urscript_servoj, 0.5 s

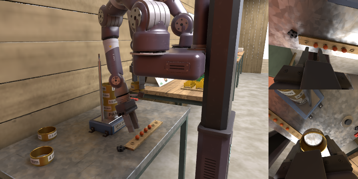R joints -7 34 26 128 4 -8 -51, 298 -162 961, 0 -1 -100, 81 -59 1, 81. L joints -26 49 54 91 55 11 -30, 183 93 831, -38 2 -92, -1 -100 -2, 32. Torso joints 852. Base. Camera -226 785 1210, 49 -84 -24, -87 -50 -2
servoj([-0.1221, 0.5918, 0.4498, 2.2421, 0.0761, -0.1433, -0.8988]) # right
rq_move(35) # right
servoj([-0.4525, 0.8588, 0.9501, 1.5902, 0.9554, 0.1833, -0.5321]) # left
rq_move(168) # left
set_torso([0.852])
set_base([0.000, 0.000, 0.0000])

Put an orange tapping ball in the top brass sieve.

servoj([-0.1602, 0.5752, 0.4424, 2.2557, 0.0347, -0.1301, -0.8208]) # right
rq_move(68) # right
servoj([-0.4623, 0.8708, 0.9643, 1.5657, 0.9878, 0.1847, -0.5569]) # left
set_base([0.000, 0.000, 0.0001])
